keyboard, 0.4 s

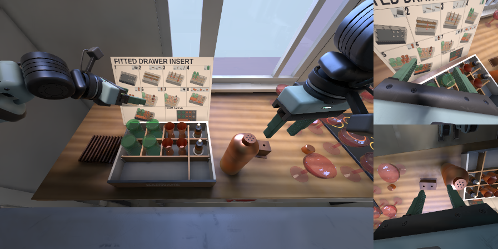R 236 256 179, -1 100 1, -99 -1 -11, 54. L -192 288 355, 44 70 57, 80 -1 -60, 90. Base. Head 0 52. Camera 494, 0 79 62, 100 0 0

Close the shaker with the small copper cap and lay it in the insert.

R> d90 f21 w9 q1
